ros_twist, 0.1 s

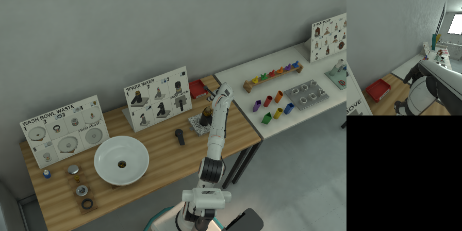R 518 -517 212, 49 -8 -87, 12 -98 16, 41, tips 22 23 177, 21 109 178, 9 62 105, -14 57 94, -30 56 84. Base. Camera -216 595 1752, 40 -43 -81, -62 -78 11

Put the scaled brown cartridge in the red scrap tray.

twist: {linear: {x: -0.038, y: 0.087, z: 0.021}, angular: {x: 0.16, y: -0.27, z: -0.66}}
gripper: {position: 0.041}
thumb: {thumb_x: 0.000, thumb_y: 0.000, thumb_z: 0.000}
index: {index_x: 0.000, index_y: 0.000, index_z: 0.000}
middle: {middle_x: 0.000, middle_y: 0.000, middle_z: 0.000}
ring: {ring_x: 0.000, ring_y: 0.000, ring_z: 0.000}
little: {little_x: 0.000, little_y: 0.000, little_z: 0.000}
cmd_vel: {linear: {x: 0.000, y: 0.000}, angular: {z: 0.00}}
